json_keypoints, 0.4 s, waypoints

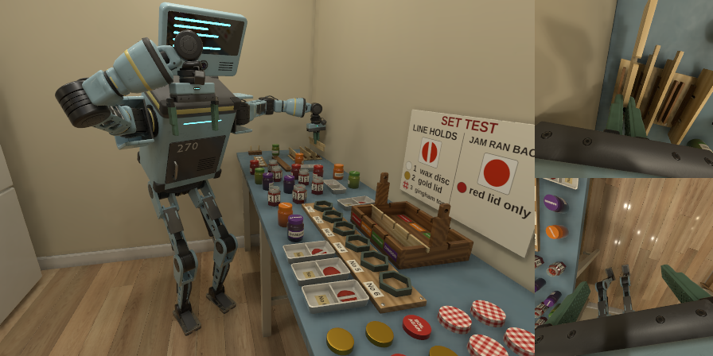R 488 -192 343, 0 0 -100, 0 -100 0, 110. L 84 829 105, 3 7 -100, -49 -87 -8, 5. Base. Camera 1214 -553 460, -72 62 -32, 65 76 -1
{"right": {"points": [488.2, -192.4, 462.6, 488.4, -127.3, 342.7, 488.4, -257.3, 342.6]}, "left": {"points": [79.6, 820.9, 224.7, 77.6, 818.0, 104.1, 89.9, 839.9, 106.0]}, "base": [0.0, 0.0, 0.000]}

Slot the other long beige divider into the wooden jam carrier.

{"right": {"points": [488.5, -192.4, 462.2, 488.6, -127.3, 342.3, 488.6, -257.3, 342.2]}, "left": {"points": [181.2, 719.2, 239.7, 179.1, 716.1, 119.3, 189.0, 733.6, 120.4]}}
